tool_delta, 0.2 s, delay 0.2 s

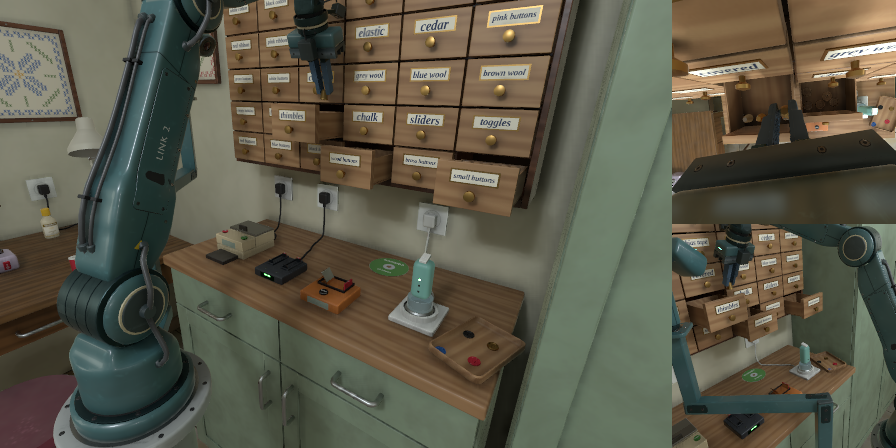R -27 -27 839, 18 89 41, 88 4 -47, 14. Camera 443, 1 34 94, 100 -2 0

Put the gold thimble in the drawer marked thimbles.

R500486507501498498497
